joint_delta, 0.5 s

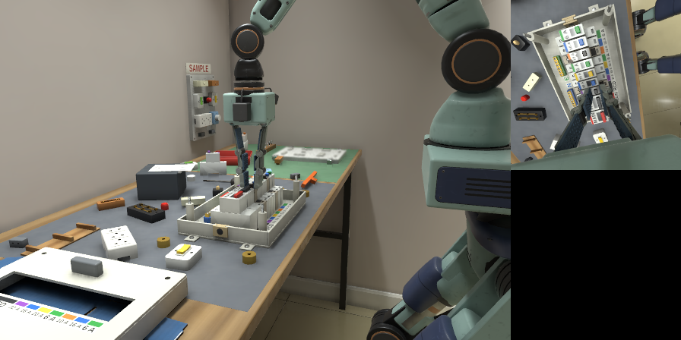R joints 10 27 20 119 -15 37 -70, 444 54 882, 0 0 -100, -100 0 0, 19. Torso joints 339. Base. Camera 140 797 1093, 36 -90 -23, -93 -36 -2

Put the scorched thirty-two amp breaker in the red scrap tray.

R499501499500499498501482
